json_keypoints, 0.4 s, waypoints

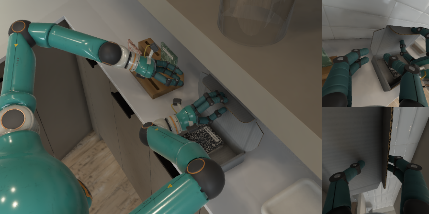R 638 -1 163, 98 -15 14, -14 0 99, 47, tips 0 -33 146, 12 31 146, -12 31 146. L 594 173 154, 75 -50 -43, -44 -86 25, 33, tips 0 27 145, 12 -23 147, -12 -23 147. Base. Camera 91 -538 1002, 35 56 -75, 85 -53 0
{"right": {"points": [520.6, 18.0, 147.0, 642.6, -0.5, 130.2, 633.3, -0.6, 196.6], "thumb": [0.0, -33.4, 146.3], "index": [11.5, 30.6, 146.5], "middle": [-11.5, 31.1, 146.1]}, "left": {"points": [503.8, 233.4, 205.4, 582.2, 149.9, 160.7, 605.4, 196.0, 147.3], "thumb": [0.0, 27.5, 145.5], "index": [11.5, -23.0, 146.5], "middle": [-11.5, -23.0, 146.6]}, "base": [0.0, 0.0, 0.000]}

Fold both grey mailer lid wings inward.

{"right": {"points": [513.2, 17.6, 140.6, 632.6, -0.8, 127.9, 630.6, -1.0, 165.6], "thumb": [0.0, -12.3, 140.0], "index": [11.5, 18.3, 143.6], "middle": [-11.5, 19.2, 143.4]}, "left": {"points": [509.1, 235.1, 204.9, 588.8, 154.6, 159.3, 608.6, 193.6, 147.7], "thumb": [0.0, 23.6, 145.5], "index": [11.5, -22.5, 146.5], "middle": [-11.5, -22.5, 146.6]}}
